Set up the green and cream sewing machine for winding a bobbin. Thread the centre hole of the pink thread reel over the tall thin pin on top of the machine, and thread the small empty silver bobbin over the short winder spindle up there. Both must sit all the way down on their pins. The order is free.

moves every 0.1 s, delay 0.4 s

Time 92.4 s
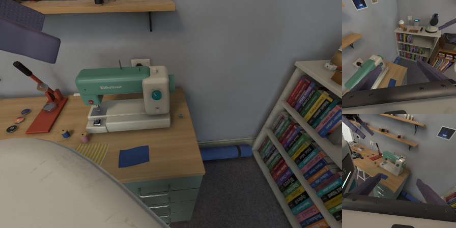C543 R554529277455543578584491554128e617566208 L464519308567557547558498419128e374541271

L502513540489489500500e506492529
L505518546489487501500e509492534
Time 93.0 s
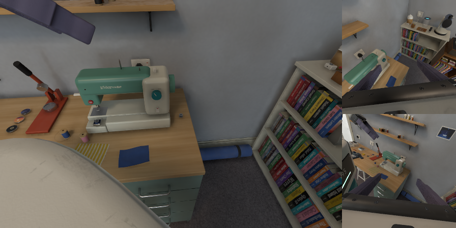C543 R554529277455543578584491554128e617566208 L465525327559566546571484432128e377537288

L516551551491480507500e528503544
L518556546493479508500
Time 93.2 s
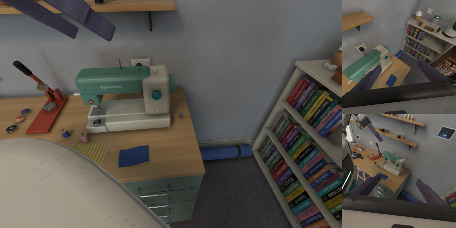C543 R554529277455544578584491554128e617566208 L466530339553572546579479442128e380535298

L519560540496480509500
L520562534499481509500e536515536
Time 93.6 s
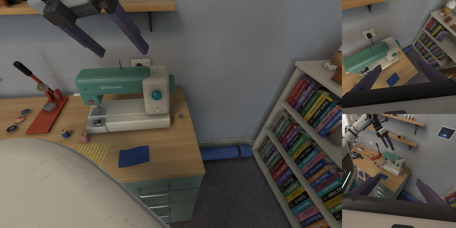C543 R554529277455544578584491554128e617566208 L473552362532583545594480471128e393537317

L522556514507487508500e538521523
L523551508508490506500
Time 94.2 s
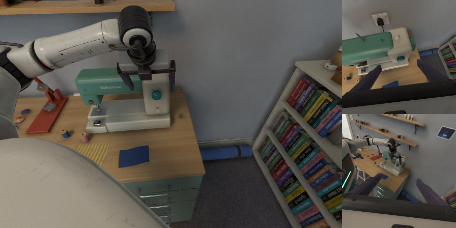C543 R554530277455544578584491554128e617566208 L487592379496584553600500508128e417550336

L517522493507499500500e520512503
L514517493506500500500
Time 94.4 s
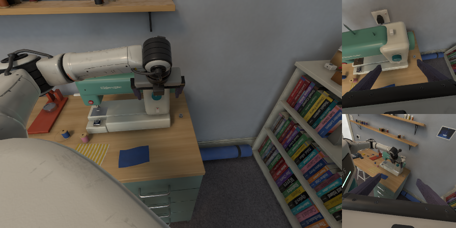C543 R554530277455544578584491554128e617566208 L492602379491580559599503513128e425556338

L510512494504500499500
L506507497502500499500
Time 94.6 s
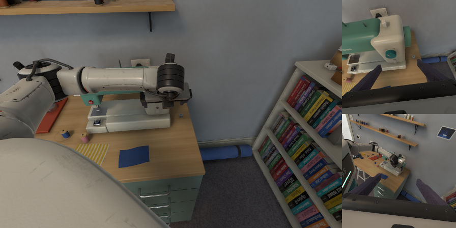C543 R554529277455544578584491554128e617566208 L496609378488576564599502516128e430559339

L503503499
hold
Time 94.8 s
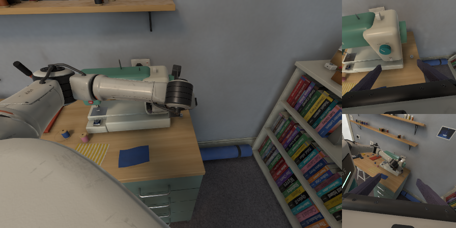C543 R554529277455544578584491554128e617566208 L500613376488573568599501516128e434562339

hold
L507504506500499500460e508496503
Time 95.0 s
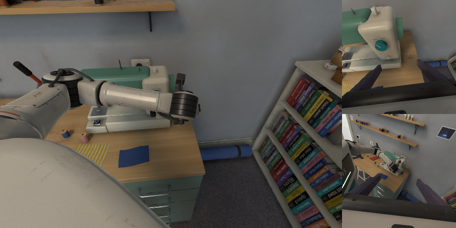C543 R554529277455544578584491554128e617566208 L502615375488571570599500516128e436563339

L516509512500498500460e520495505
L523511513500495500460e531495506
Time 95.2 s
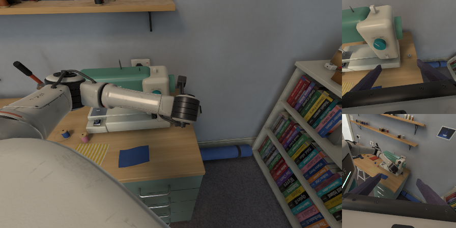C543 R554529277455544578584491554128e617566208 L502616375488571570599500516128e436564339

L526511511500493500500e540494505
L527510512500492500460e542492503
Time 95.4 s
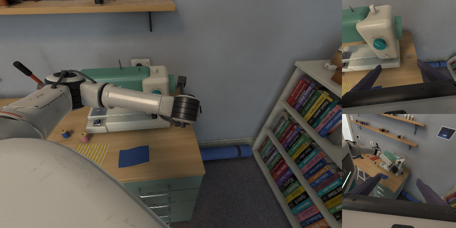C543 R554529277455544578584491554128e617566208 L503616376488571570599500517128e437563340

L524512515500491500460e539491501
L516515520500491499460e531497498
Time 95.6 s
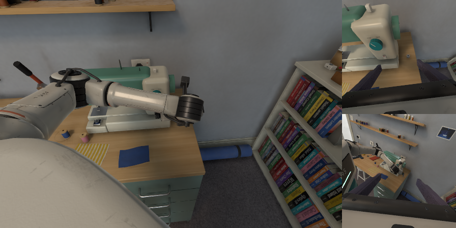C543 R554529277455544578584491554128e617566208 L507619379486571570598500519122e444562341

L508516525500492499474
L501517527500492499500
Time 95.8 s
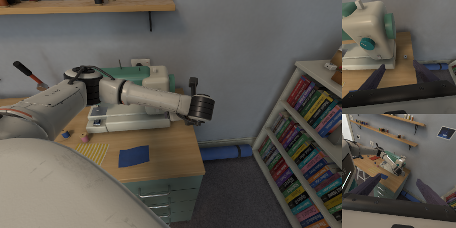C543 R554529277455544578584491554128e617566208 L513621381482571569597501525088e454560342

L496517527500492500500
L494516523500492500500
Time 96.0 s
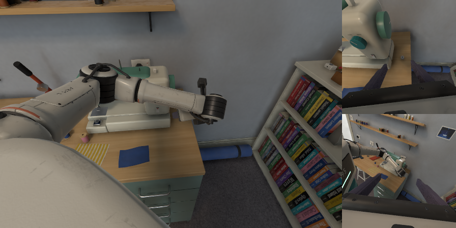C543 R554529277455544578584491554128e617566208 L518624385476570567595501532063e462559342

L493513519500493499500
L494509514500495499500
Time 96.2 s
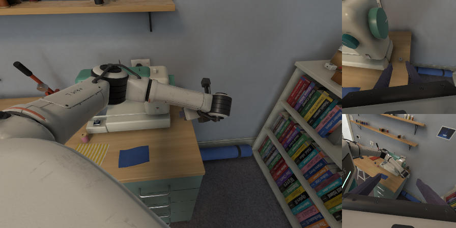C543 R554530277455544578584491554128e617566208 L519628391472570565592500539047e466561340

L495506509501497500500
L498503504
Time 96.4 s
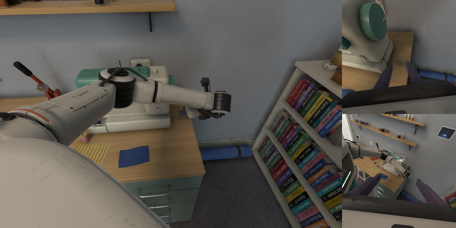C543 R554530277455544578584491554128e617566208 L518632397467570563589501545047e470563339

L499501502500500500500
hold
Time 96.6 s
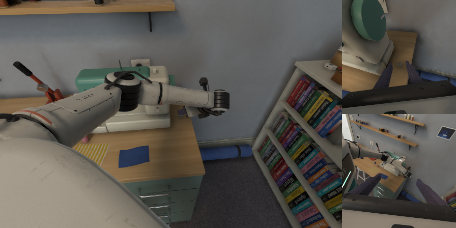C543 R554530277455544578584491554128e617566208 L516634401464571561587500550047e472564338

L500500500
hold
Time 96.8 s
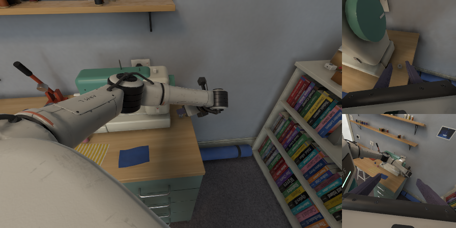C543 R554530277455544578584491554128e617566208 L515635402463570561586500552047e473564338

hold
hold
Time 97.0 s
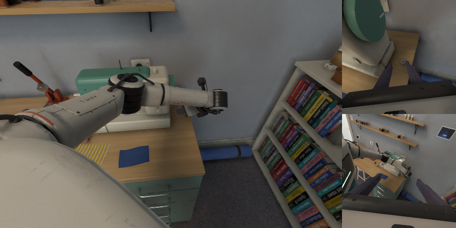C543 R554530277455544578584491554128e617566208 L515635403463570561586500552047e473564338

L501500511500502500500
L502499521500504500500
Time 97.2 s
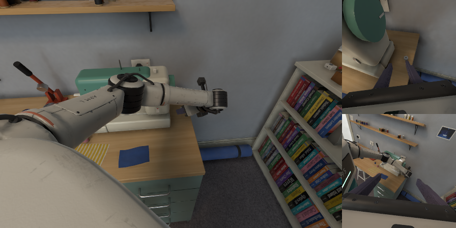C543 R554530277455544578584491554128e617566208 L515635403463570561586500552047e473564338

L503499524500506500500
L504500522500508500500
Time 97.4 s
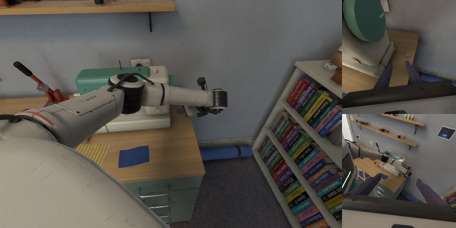C543 R554530277455544578584491554128e617566208 L515635403463570561586500552047e473564338

L503500518500507500500
L502500513501505499500
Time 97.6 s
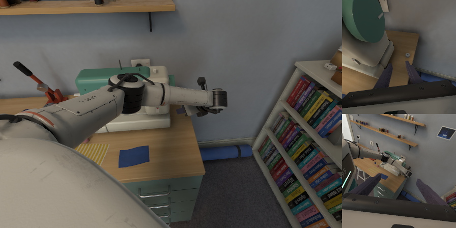C543 R554530277455544578584491554128e617566208 L516635406464570561587500550047e474564338

L502500506501503499500
hold
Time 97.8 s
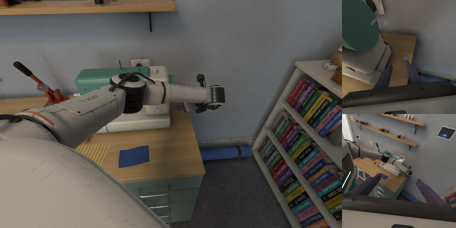C543 R554530277455544578584491554128e617566208 L516635411467570563589501546047e474564338

hold
hold
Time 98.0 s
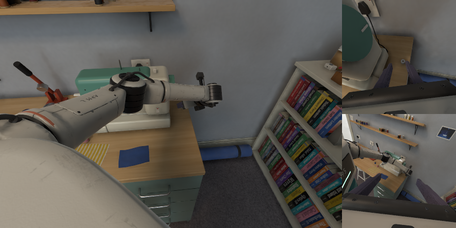C543 R554530277455544578584491554128e617566208 L517635415470571564591501541047e474564338

hold
hold
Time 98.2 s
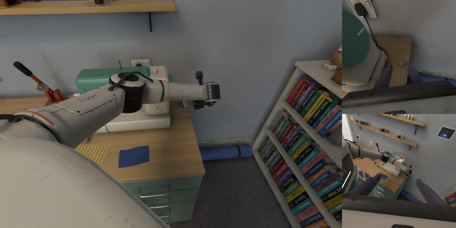C543 R554530277455544578584491554128e617566208 L517635416472570565592500540047e473564338

hold
L500500507500502500500
L501500512500504500500
L501500511500505500500
L501500508500505500500
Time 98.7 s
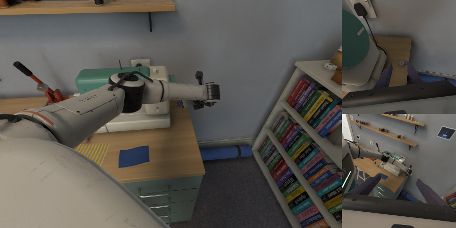C543 R554530277455544578584491554128e617566208 L517635416472570565592500540047e473564338

hold
L501500501
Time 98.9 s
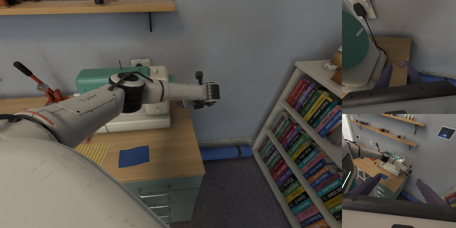C543 R554530277455544578584491554128e617566208 L517635418473570566593500538047e473563338

hold
hold
